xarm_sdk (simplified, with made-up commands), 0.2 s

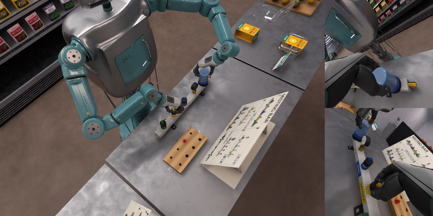R 389 -28 91, 0 0 -100, 75 66 0, 25, tips 14 26 124, 22 66 126, 4 66 125. L 389 245 125, 0 -1 -100, 84 55 0, 49, tips 17 -13 124, 21 -77 126, 4 -76 126. Base. Camera 775 -449 1049, -39 35 -85, 76 64 -9
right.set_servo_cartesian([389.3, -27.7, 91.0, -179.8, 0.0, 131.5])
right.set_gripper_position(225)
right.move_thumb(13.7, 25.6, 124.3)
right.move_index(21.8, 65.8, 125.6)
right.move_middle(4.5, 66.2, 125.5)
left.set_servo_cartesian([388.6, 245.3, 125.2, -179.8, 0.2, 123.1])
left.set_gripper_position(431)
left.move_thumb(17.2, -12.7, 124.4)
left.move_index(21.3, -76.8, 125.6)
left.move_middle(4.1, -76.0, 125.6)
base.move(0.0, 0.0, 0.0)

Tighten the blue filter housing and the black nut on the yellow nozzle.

right.set_servo_cartesian([390.8, -27.7, 91.0, -179.9, 0.5, 104.5])
right.set_gripper_position(93)
right.move_thumb(16.1, 37.4, 121.6)
right.move_index(20.4, 59.1, 123.7)
right.move_middle(3.8, 63.3, 124.6)
left.set_servo_cartesian([389.3, 244.6, 125.2, -179.8, 0.2, 99.1])
left.set_gripper_position(299)
left.move_thumb(14.3, -23.6, 123.4)
left.move_index(20.9, -68.9, 124.5)
left.move_middle(4.1, -71.9, 124.9)
base.move(0.0, -0.1, 0.0)
